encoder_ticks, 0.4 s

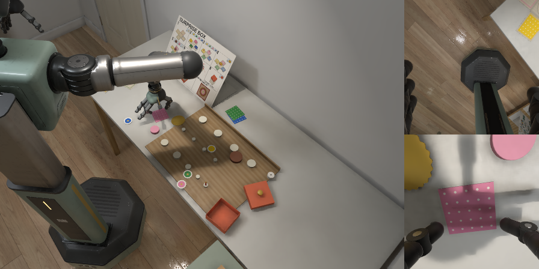R joints 84 75 -121 119 -58 -18 12, 345 -385 38, 0 0 -100, -46 89 0, 62, tips 0 -41 139, 23 101 130, 0 39 141, -23 102 129. L joints 131 39 -108 118 -84 32 -105, 449 183 396, 0 0 -100, 0 -100 0, 126, tips 0 76 145, 23 -74 147, 0 -74 147, -23 -74 147. Torso joints 808. Base. Camera -633 -684 1252, 57 5 -82, 9 -100 1
3009,2905,677,3402,1385,1846,2182,62,0,-41,139,23,101,130,0,39,141,-23,102,129,3544,2493,817,3387,1097,2413,856,126,0,76,145,23,-74,147,0,-74,147,-23,-74,147,808,0,0,2048

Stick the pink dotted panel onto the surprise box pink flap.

3004,2902,675,3398,1390,1842,2168,62,0,-41,139,23,103,129,0,40,141,-23,102,129,3544,2493,817,3387,1097,2412,856,126,0,76,145,23,-74,147,0,-74,147,-23,-74,147,808,0,0,2048
